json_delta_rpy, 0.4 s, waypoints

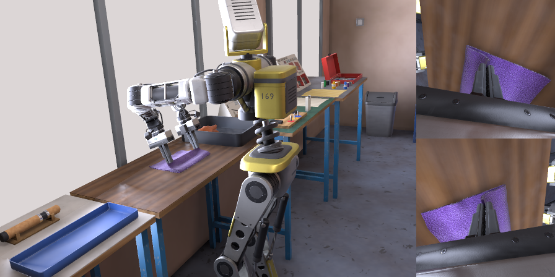R 390 -178 44, -38 2 -93, -93 5 38, 3. L 402 33 45, -37 2 -93, 93 -4 -37, 2. Base. Camera -530 1356 614, 46 -84 -29, -88 -47 -7

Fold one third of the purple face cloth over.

{"right": {"position": {"x": 20.0, "y": -1.9, "z": -15.1}, "rotation": {"roll": 0.3, "pitch": 3.9, "yaw": 0.0}, "grip": 0.33}, "left": {"position": {"x": 19.5, "y": -1.2, "z": -15.5}, "rotation": {"roll": 0.2, "pitch": 3.8, "yaw": -0.1}, "grip": 0.33}}
